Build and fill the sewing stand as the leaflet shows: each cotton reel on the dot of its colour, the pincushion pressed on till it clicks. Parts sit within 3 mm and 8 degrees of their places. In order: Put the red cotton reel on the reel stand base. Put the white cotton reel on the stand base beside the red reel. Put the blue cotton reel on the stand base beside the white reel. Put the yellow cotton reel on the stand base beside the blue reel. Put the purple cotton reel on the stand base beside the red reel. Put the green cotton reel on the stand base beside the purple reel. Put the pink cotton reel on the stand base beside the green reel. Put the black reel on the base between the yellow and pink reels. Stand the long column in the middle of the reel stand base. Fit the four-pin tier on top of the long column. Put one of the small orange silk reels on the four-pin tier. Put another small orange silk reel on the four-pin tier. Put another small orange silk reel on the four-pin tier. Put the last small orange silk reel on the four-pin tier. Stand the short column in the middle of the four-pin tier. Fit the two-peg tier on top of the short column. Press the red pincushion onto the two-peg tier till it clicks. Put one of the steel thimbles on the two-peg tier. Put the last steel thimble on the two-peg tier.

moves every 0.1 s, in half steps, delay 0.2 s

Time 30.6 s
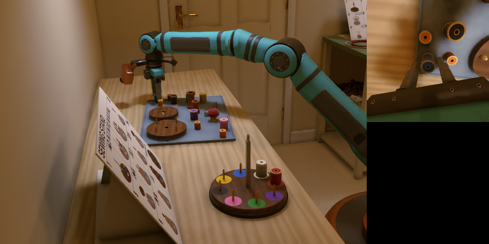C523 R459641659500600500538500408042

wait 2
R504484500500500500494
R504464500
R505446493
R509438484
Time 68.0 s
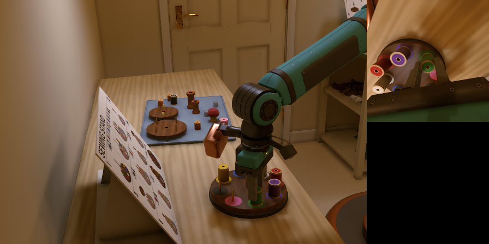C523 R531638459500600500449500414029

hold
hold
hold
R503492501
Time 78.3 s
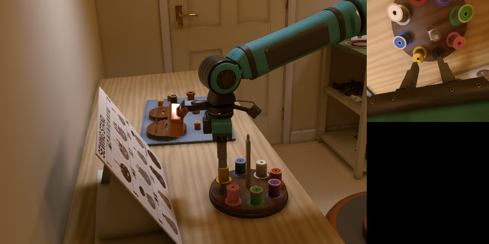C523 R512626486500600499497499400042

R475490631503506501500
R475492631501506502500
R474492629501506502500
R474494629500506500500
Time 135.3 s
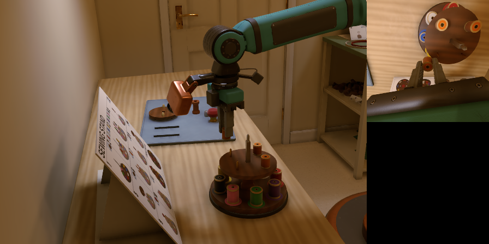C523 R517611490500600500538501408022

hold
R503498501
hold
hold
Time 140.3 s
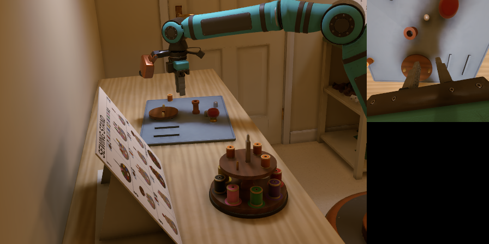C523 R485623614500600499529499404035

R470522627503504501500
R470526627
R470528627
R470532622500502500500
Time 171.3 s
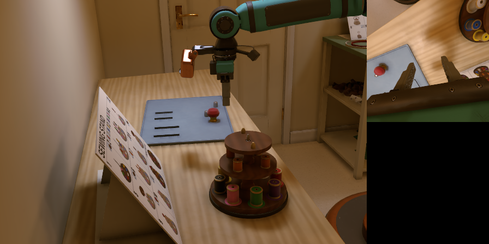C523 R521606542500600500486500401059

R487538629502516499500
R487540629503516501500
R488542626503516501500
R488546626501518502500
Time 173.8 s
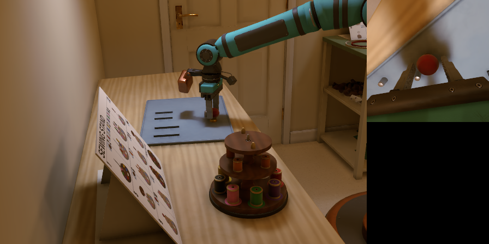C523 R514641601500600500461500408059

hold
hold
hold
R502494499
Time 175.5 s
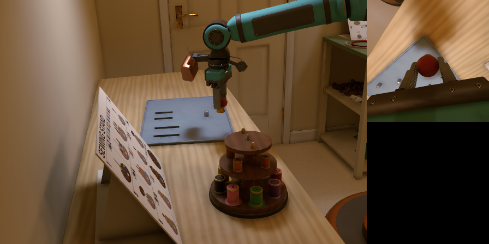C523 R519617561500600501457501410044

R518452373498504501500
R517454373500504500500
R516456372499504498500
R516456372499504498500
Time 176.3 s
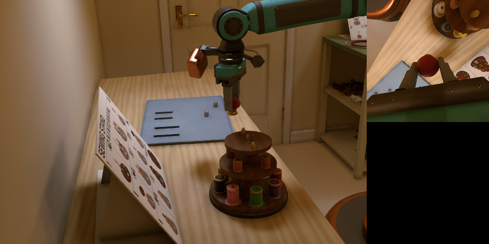C523 R524602517500600501453501412044

R516470367
R516476369499504498500
R516484376
R512500403
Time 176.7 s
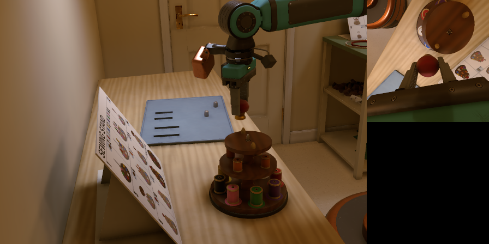C523 R527597494500600500451500413044

R508510434498502501500
R505512466
hold
hold
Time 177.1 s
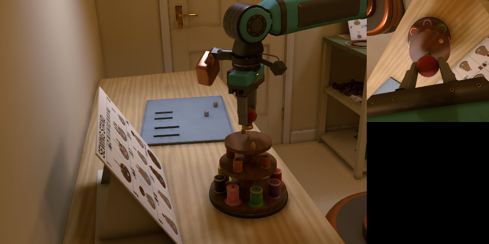C523 R529597478500600501450501414044

hold
R503500501
R501508502
R501516502
R501522502
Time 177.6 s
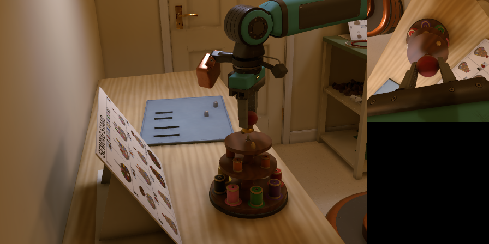C523 R529598477500600500449500414044

R503524501
R503522501
R503518501
R503512501
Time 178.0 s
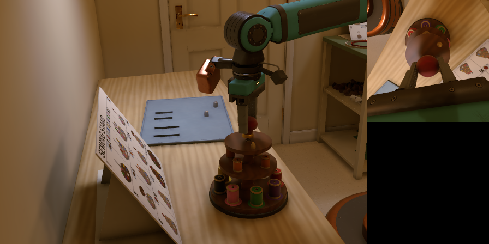C523 R529602477500600500449500414044

hold
hold
hold
R500506500
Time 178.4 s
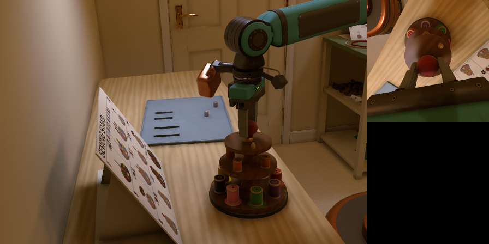C523 R529604477500600500449500414044

R500510500
R500516500
R500520500
R500522500
R500524500
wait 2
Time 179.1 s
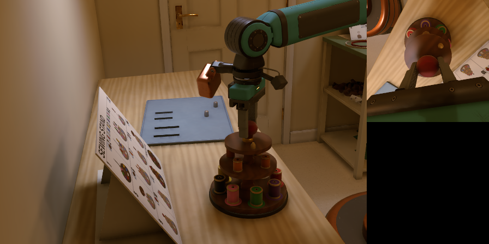C523 R529604477500600500449500414044

hold
hold
R502512499
R500506500
R500500500
R500494500
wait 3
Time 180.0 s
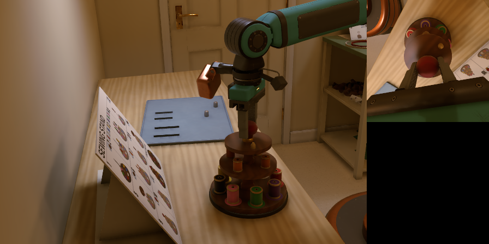C523 R529605477500600500449500414044

R500494500500500500515
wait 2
R503496501
R503484501
R503462501
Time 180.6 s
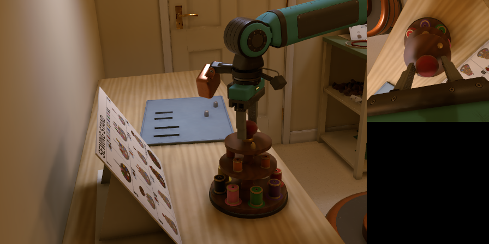C523 R528604477500600500449500414059

R501440506
R500430518
R497436545
R491456582
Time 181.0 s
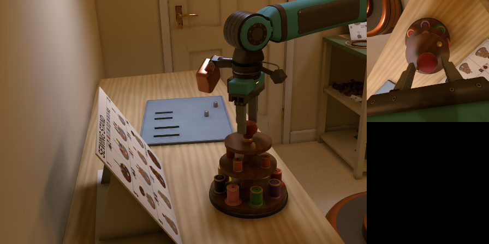C523 R529599478500600500449500414059

R485476612499502498500
R483496629500504500500
R483508634500504500470
R485516635502504499500
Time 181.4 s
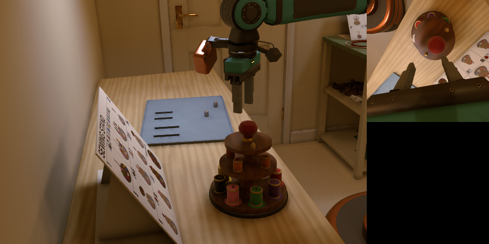C523 R527591489500600500449500414059

R483522634502504499500
R483526634503504501500
R482528632
R485530630501504502500
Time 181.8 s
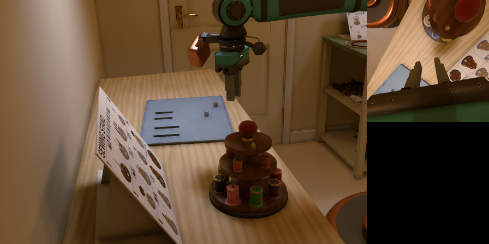C523 R523593512501600499447500415029

R485532630
R484536631501504502500
R484538631503504501500
R484540628
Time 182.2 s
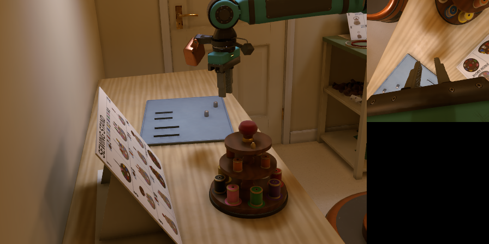C523 R520599535500600499445499416029

R483542627503504501500
R485544626
R483546627503504501500
R483548627
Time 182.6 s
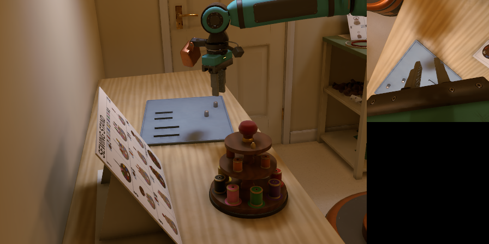C523 R517606558500600499443499418029

R484550624502504499500
R484554624500504500500
R485558621
R485562621503504501500
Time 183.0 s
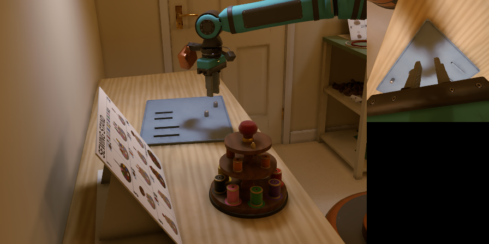C523 R513614580500600499442500419029

R486566614503504501500
R487572607
R490572587
R493564560
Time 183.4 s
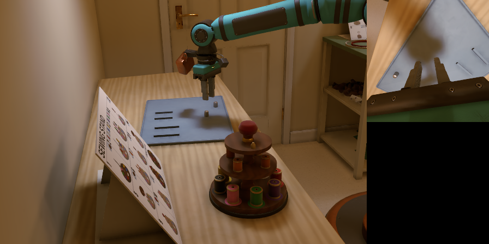C523 R510625601501600499440500420029

R497546533
hold
R502508504
hold
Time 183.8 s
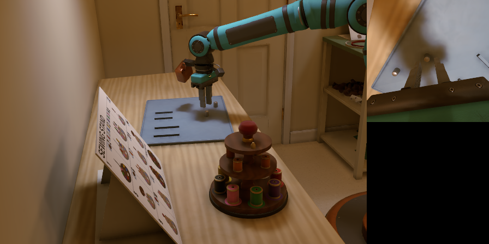C523 R509637613501600499439500421029

hold
hold
R501502497
R503510496
R503520496
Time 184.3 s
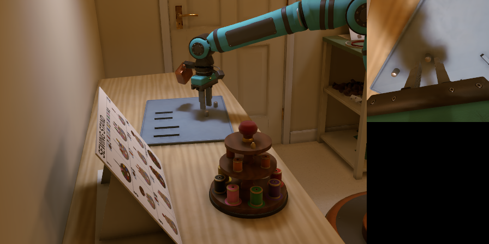C523 R509638614500600500439500421029

R504526498
R502524499
R503518501
R502512499
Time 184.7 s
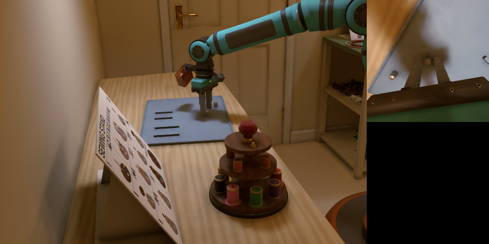C523 R509641613500600500439500421029

hold
R504502498501502502483
hold
hold
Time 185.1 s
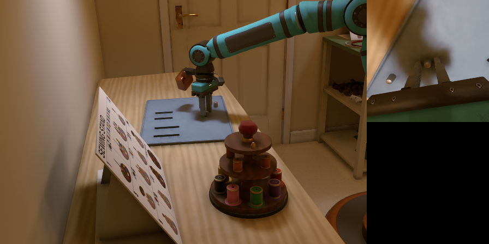C523 R508645613500600500439500421029

R502496499500500500500
R502488499
R502474495500500500495
R506456477
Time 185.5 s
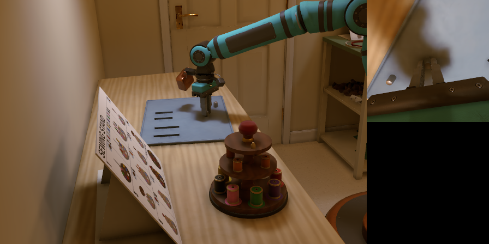C523 R509645613500600500439500421016

R510444447500502500500
R513436418500504500500
R516430398500508500500
R518430389500512500500
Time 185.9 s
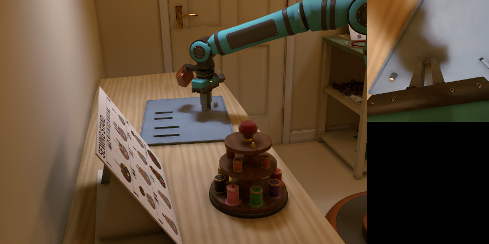C523 R509639610500600500438500421016

R520430385500514500500
R519434383498514501500
R519434381497512499500
R519436381497512499500
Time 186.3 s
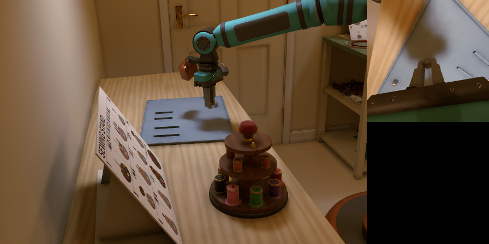C523 R512628591500600501434501425016

R518438380499512498500
R519438379500514500500
R519440379500514500500
R519442379498514501500
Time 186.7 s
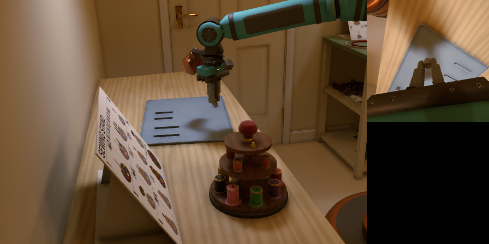C523 R515617571500600501428500431016

R519444379497512499500
R518446377497512499500
R520446376497514499500
R519448374500514500500
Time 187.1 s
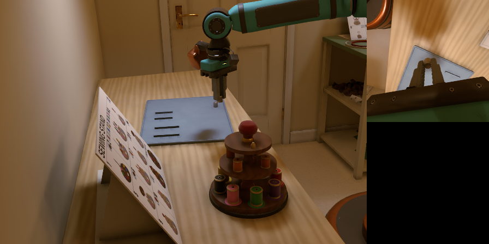C523 R518607550500600501422500437016

R521450373500514500500
R518452373500512500500
R521456373497512499500
R520458372497514499500
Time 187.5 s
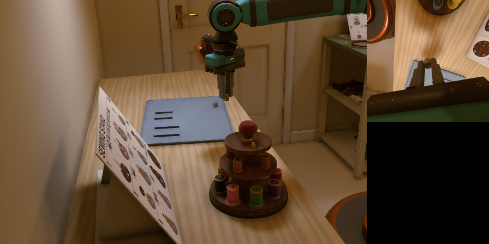C523 R521598528500600501418500443016

R520462372497514499500
R521466369498514501500
R521472369498512501500
R520482367500512500500
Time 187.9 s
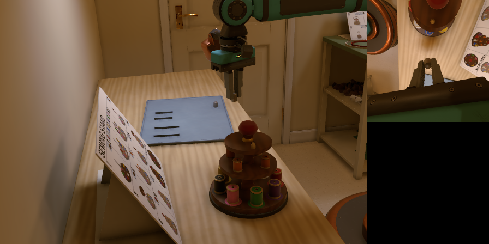C523 R524591506500600501413500451016

R520494367499512498500
R519516374499512498500
R517542387497510499500
R514560416498508501500
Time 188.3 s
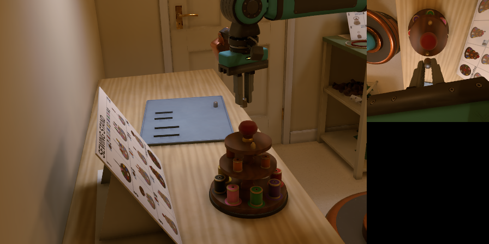C523 R528588483500600501410500457016

R509564448
R504548478
R502526495
hold
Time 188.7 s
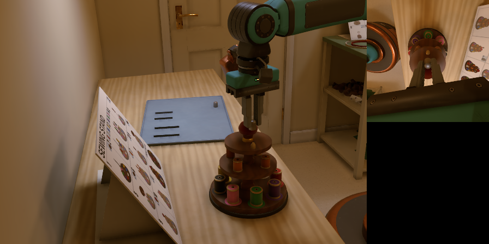C523 R530596467500600501407500462016

hold
hold
R500504500
R500514500
R503522501499500498500
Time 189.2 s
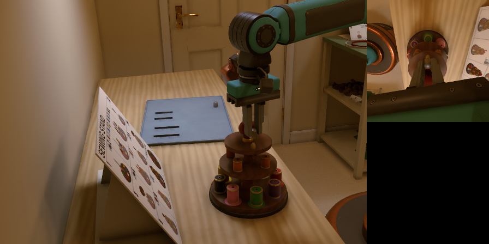C523 R530600466500600500407500462016

R503526501
R503524501
R501522502
R501516502
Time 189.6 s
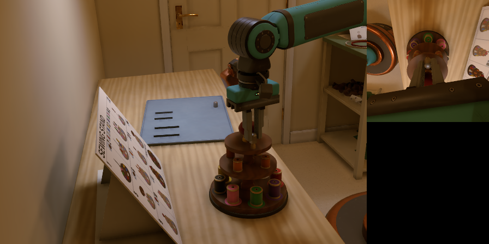C523 R530603466500600500407500462016

hold
hold
R503498501
hold
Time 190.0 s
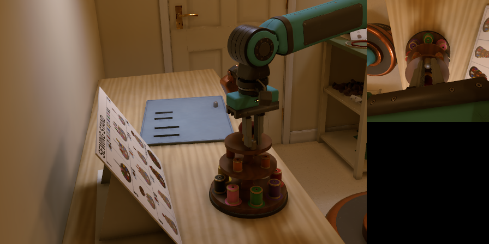C523 R530607466501600500407501462016

hold
R502498499500500500514
hold
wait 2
R501484502
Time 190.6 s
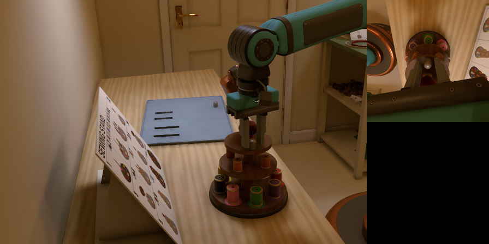C523 R530607466501600500407501462030

R501462502
R501442506
R502432512
R500438538
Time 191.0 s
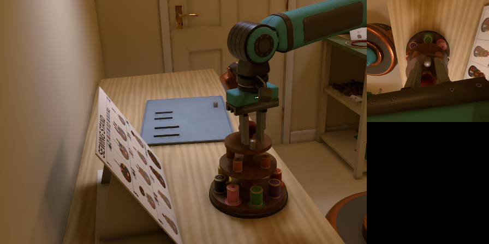C523 R530604466501600500407500462030

R498454573
R495474607
R494490625
R495502632
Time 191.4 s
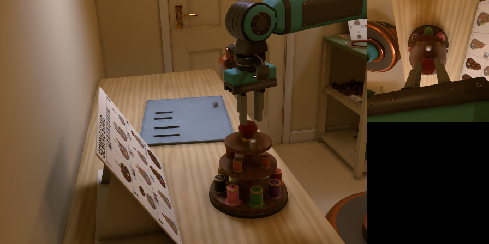C523 R530594474501600500407500462030

R493510633
R495514632
R493516633
R493520633
